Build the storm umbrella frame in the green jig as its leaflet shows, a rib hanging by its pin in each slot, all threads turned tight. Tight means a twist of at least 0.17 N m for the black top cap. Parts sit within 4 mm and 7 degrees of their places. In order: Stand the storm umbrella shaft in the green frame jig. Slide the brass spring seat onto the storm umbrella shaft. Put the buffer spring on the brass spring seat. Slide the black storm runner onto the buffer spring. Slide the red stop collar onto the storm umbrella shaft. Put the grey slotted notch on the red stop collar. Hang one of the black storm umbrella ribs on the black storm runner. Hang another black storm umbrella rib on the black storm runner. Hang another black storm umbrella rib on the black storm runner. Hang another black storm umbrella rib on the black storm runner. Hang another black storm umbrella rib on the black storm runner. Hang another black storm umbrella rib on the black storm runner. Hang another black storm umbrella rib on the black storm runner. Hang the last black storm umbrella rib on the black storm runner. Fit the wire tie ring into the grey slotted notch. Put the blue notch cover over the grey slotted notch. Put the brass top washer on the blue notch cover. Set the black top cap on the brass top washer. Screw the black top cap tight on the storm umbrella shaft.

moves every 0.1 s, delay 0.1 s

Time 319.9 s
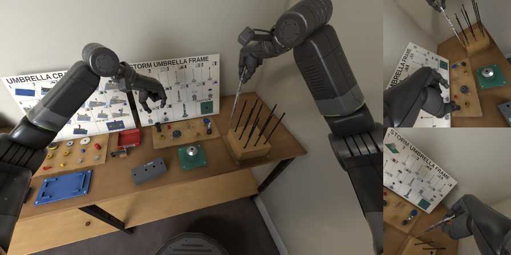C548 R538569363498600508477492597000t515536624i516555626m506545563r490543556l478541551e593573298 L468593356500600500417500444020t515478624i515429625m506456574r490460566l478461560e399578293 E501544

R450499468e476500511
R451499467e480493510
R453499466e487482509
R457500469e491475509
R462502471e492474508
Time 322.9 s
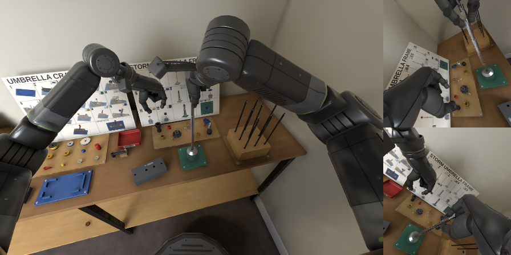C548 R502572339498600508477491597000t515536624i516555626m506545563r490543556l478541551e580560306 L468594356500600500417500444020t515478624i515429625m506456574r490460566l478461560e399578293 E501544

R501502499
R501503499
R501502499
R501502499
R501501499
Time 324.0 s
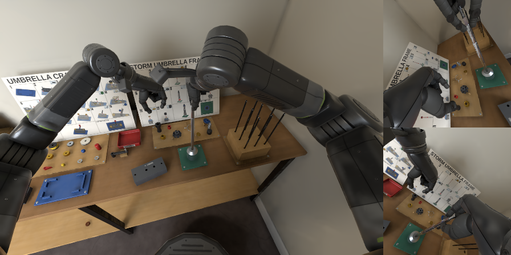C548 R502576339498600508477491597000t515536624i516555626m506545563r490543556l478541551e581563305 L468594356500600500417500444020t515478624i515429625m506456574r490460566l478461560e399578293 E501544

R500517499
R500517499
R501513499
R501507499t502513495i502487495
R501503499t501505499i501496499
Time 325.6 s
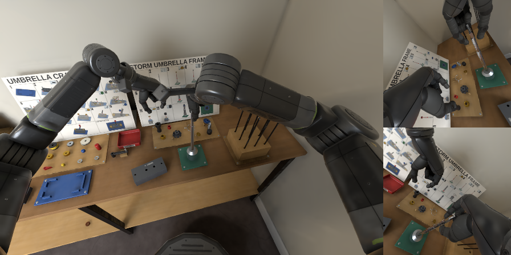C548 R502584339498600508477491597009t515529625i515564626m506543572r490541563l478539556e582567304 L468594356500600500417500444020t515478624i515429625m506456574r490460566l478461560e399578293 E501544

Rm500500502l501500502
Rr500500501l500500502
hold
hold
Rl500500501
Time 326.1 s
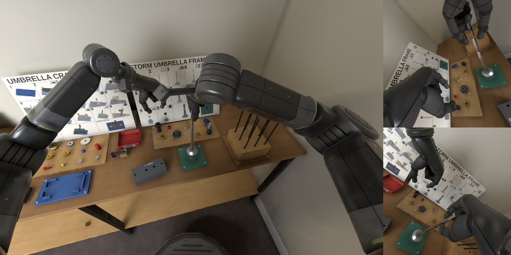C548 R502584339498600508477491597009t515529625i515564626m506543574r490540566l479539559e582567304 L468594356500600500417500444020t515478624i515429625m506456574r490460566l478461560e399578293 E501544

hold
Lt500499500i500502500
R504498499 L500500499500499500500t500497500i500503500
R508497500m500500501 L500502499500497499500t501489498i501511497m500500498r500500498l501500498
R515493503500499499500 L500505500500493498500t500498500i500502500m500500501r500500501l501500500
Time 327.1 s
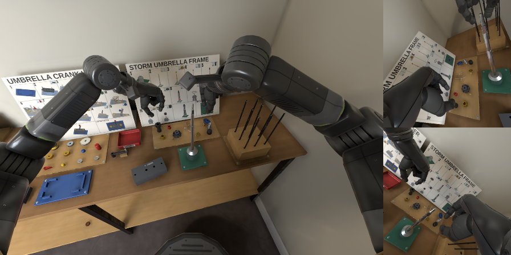C548 R516578344499600506462494592007t515531625i515563626m506543574r490540566l478539560e594565300 L467600357508600501437505422015t515474624i515432625m506456574r490460566l479461559e396583289 E501544

R526489514498481499500 L498513501500481495500
R525490514498481499500e520495489 L498513500500482495500
R525490514498480499500 L498513500500482495500
R525490514499480499500 L498513500500481496500
R525491514499480499500 L498513501500481496500
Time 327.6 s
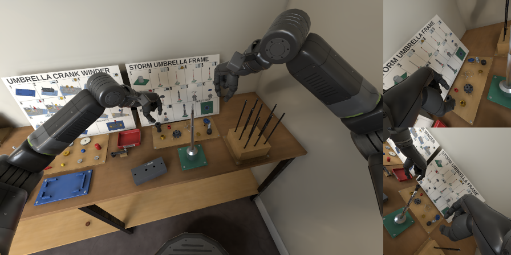C548 R527574350499600503436497577007t515531625i515563626m506543574r490540566l478539560e603563295 L466606357515599504463509408015t515475624i515432626m506456574r490460566l479461560e395589284 E501544

R524491514499481499500 L499513501500481495500
R522491513499482499500 L498513500500482495500
R519492511499484499500 L498513500500482496500
R515494508499488499500 L498513500500482496500
R510496504499492500500 L498513500501482495500e506511496
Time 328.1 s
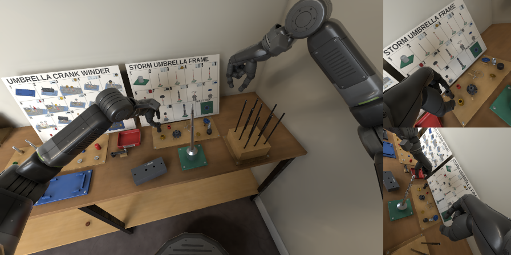C548 R538570357500600500417500556007t515531625i515563626m506543574r490540566l478539560e603561295 L465613358521597509495511401015t515475624i515432626m506456574r490460566l479461560e397595281 E501544

R505497501500495500500 L498513500500481495500
R502498500 L498514500500481496500
L498513500500481496500
L498513500500482496500
L498513500500482495500
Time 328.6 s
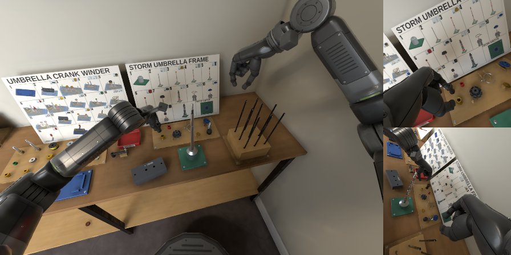C548 R539570358500600500414500552007t515531625i515563626m506543574r490540566l478539560e603561295 L464621359524595517528510404015t515475624i515432626m506456574r490460566l479461560e401602279 E501544

L499514500500481495500
L498514500500481495500
L499513500500481496500
L498513500500482496500e514510500
L499513500500482496500
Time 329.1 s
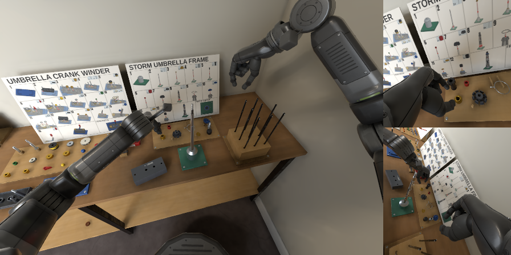C548 R539570358500600500415500552007t515531625i515563626m506543574r490540566l478539560e602561295 L464628360526593525558506418015t515475624i515432626m506456574r490460566l479461560e408608278 E501544

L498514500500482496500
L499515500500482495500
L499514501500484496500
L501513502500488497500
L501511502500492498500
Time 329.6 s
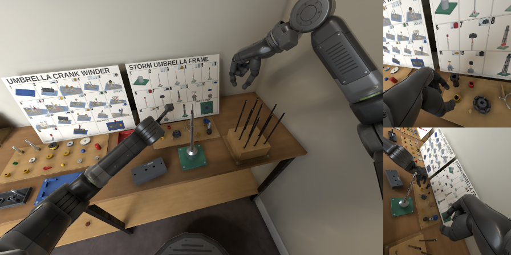C548 R539570358500600500415500552007t515531625i515563626m506543574r490540566l478539560e602561295 L463635361525592532578501438015t515475624i515432626m506456574r490460566l479461560e416614277 E501544

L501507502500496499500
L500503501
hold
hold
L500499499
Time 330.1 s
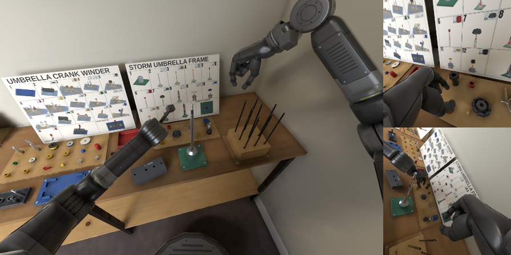C548 R539570358500600500415500552007t515531625i515563626m506543574r490540566l478539560e602561295 L464637362524591532580500440015t515475624i515432626m506456574r490460566l479461560e417614277 E501544

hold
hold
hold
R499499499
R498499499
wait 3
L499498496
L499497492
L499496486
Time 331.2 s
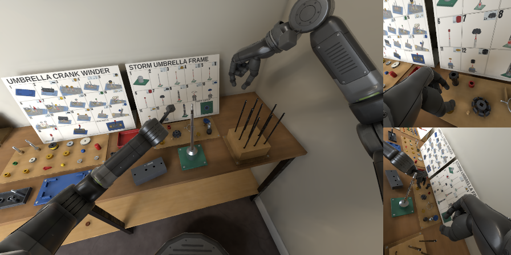C548 R539570358500600500415500552007t515531625i515563626m506543574r490540566l478539560e602561295 L464637361524591532580500440015t515475624i515432626m506456574r490460566l479461560e417615277 E501544

L499496483e493501494
L500498484
L500500488
R500499499 L501502493
L501503497
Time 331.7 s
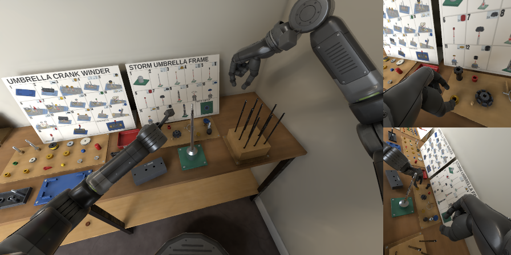C548 R539570358500600500415500552007t515531625i515563626m506543574r490540566l478539560e602561295 L464637355524591533580500440015t515475624i515432626m506456574r490460566l479461560e415616274 E501544

hold
hold
hold
L500502500
L501505501
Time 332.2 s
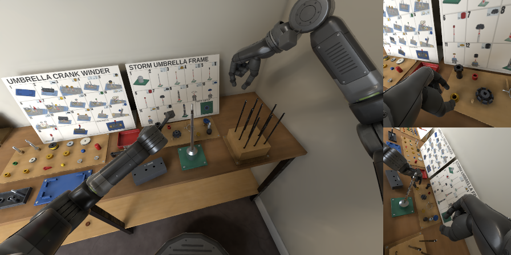C548 R539570358500600500415500552007t515531625i515563626m506543574r490540566l478539560e602561295 L464638355524591533580500440015t515475624i515432626m506456574r490460566l479461560e415616274 E501544

L502510503500499500500
L503511504
L503510503
L502507502
hold
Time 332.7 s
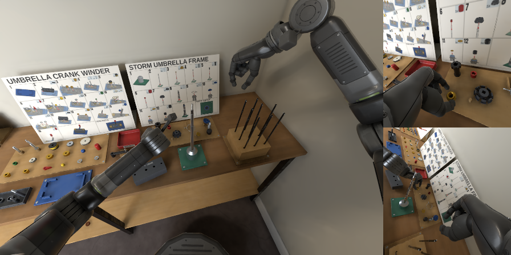C548 R539570358500600500415500552007t515531625i515563626m506543574r490540566l478539560e602561295 L465643356524591532581500441015t515475624i515432626m506456574r490460566l479461560e417617273 E501544

hold
L500499499
Lt500495500i500506500
hold
Li500506500
Lt500496500i501506500
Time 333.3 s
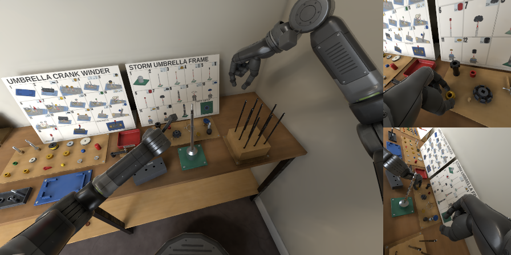C548 R539570358500600500415500552007t515531625i515563626m506543574r490540566l478539560e602561295 L465643356524591533581500441008t515470624i515438626m506457574r490460566l479461560e417617273 E501544

Li501506500
Lt500499500i500503499
Lt501495498i501507497m500500499r500500499l500500499
Lt501490497i501510496m500500497r500500497l500500497
Lt502488496i502511496l501500497
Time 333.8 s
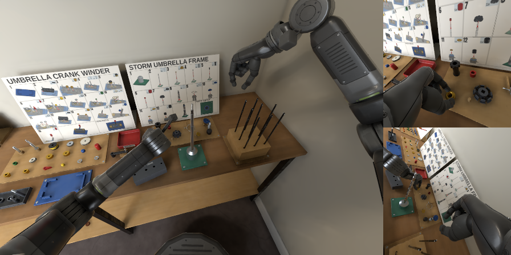C548 R539570358500600500415500552007t515531625i515563626m506543574r490540566l478539560e602561295 L465643356524591533581500441006t515470624i516441625m506456573r490460565l478461558e417617273 E501544

Lt501488497m500500497r500500497
Lm500500497r500500497l501499498
Lm500500497l501500498
Lm500500497r500500497l500500498
Lm500500497r500500497l500500498
L500494499
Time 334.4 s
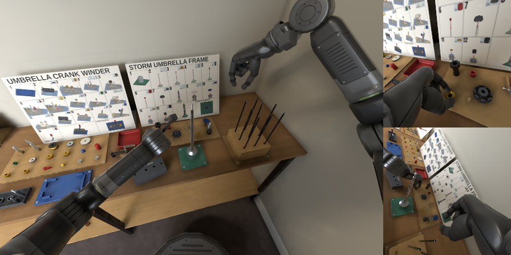C548 R539570358500600500415500552007t515531625i515563626m506543574r490540566l478539560e602561295 L465643356524591533581500441006t515469624i516441625m507456568r490460560l479460554e417617273 E501544

L500488499m500500497r500499497l500499498
L502477498501502500500e498494508
L505467497500503500500m500500497l500499498e498491511
L509457495500505500500e500489515
L513451493500507500500m500499498r499499499l500499499e503487518
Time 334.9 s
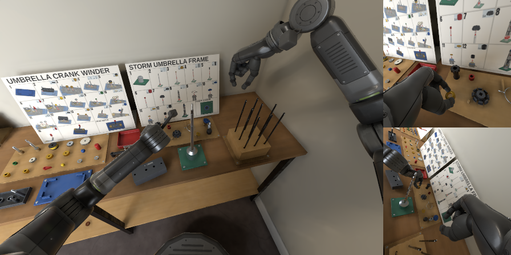C548 R539570358500600500415500552007t515531625i515563626m506543574r490540566l478539560e602561295 L467631355525591532579500438006t515469624i516441625m507456564r490459557l478459551e417614277 E501544

L516449491500509500500e505486520
L517447491500510500500e508484522
L517447490500510500500r500498499e510482523
L517447490500510500500e512480524
L517447491500510500500e511474526
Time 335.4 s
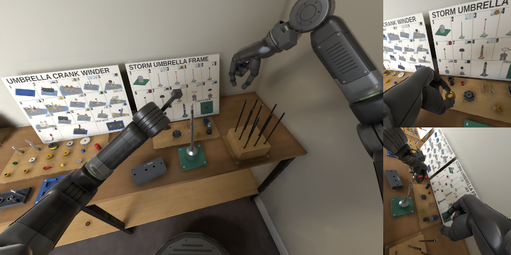C548 R539570358500600500415500552007t515531625i515563626m506543574r490540566l478539560e602561295 L475608351529591528569501427006t515469624i516441625m507455563r490458556l478458551e421606288 E501544

L518447491499510500500e496454533
L517446490499509500500e485437535
L516447490500509500500e485433530
L517448490500510500500e493440523
L519451489499510499500e500448518
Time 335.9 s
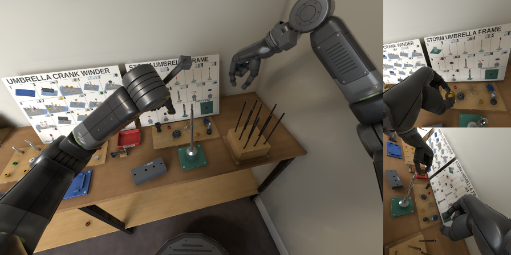C548 R539570358500600500415500552007t515531625i515563626m506543574r490540566l478539560e602561295 L484582347533591523556501417006t515469624i516441625m507455563r490457556l478458551e418579303 E501544

L523460487499509499500e508459515
L527470485500509500500e512466512
L527484486500508500500e511473508
L524494487500506500500e507479505
L515502491500504499500e503488502
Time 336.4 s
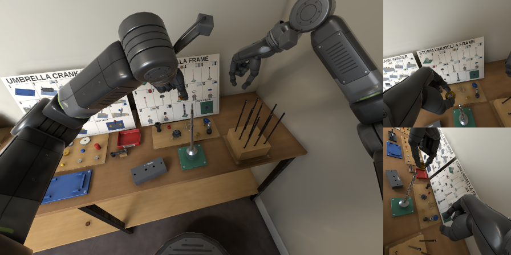C548 R539570357500600500415500552007t515531625i515563626m506543574r490540566l478539560e602561295 L497567340536592517542500409006t515469624i516441625m507455563r490457556l478458551e422562308 E501544

L508504494e500494500
L502503497e498497499
Le499499500
hold
hold
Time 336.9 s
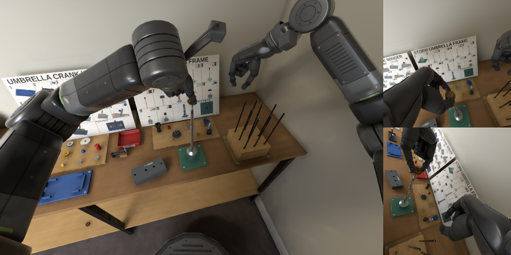C548 R539570357500600500415500552007t515531625i515563626m506543574r490540566l478539560e602561295 L500569338537591517540500409006t515469624i516441625m507455563r490457556l478458551e422560308 E501544

hold
hold
L500499499
L500500499e496495499
L500504499500501499500e493494498
L499507498e491495497
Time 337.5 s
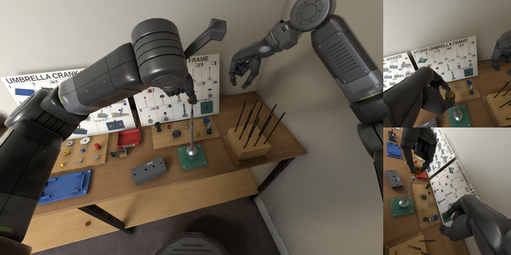C548 R539570357500600500415500552007t515531625i515563626m506543574r490540566l478539560e602561295 L500569339537591517540500409006t515469624i516441625m507455563r490457556l478458551e421559308 E501544

L499515498e490498497
L499519499501500500500e490498497
L498525499e491505497
L499527499e493512497
L499531499e495518496
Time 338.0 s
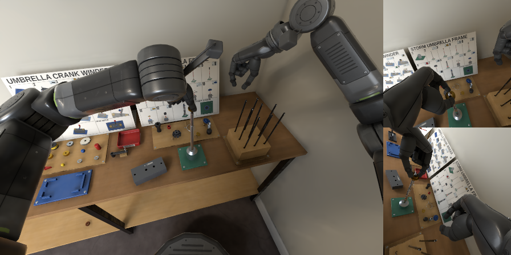C548 R539570357500600500415500552007t515531625i515563626m506543574r490540566l478539560e602561295 L500578338538591517540501408006t515469624i516441625m507455563r490457556l478458551e417560307 E501544

L499532499e495519496
L499533499e495519495
L499534498e495519495
L499537498
L499540498
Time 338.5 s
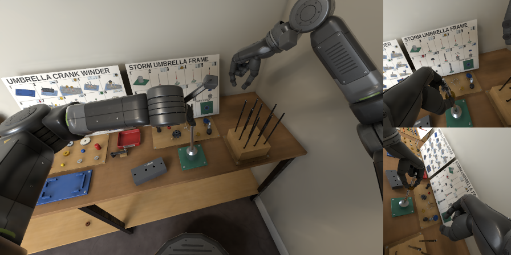C548 R539570358500600500415500552007t515531625i515563626m506543574r490540566l478539560e602561295 L500595338538591517540500408006t515469624i516441625m507455563r490457556l478458551e414570304 E501544

L499542499
L499543499
L499544499
L499543499
L499539499
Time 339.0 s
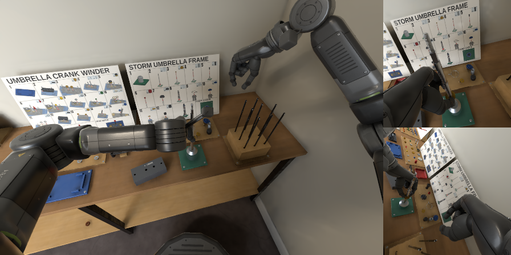C548 R539570358500600500415500552007t515531625i515563626m506543574r490540566l478539560e602561295 L500617338538591517540500408006t515469624i516441625m507455563r490457556l478458551e413582300 E501544

L499533499i501509497
L499522499
L500512499t501491497i501507498
Lt500497499i500503499
Lt500501500i501500500
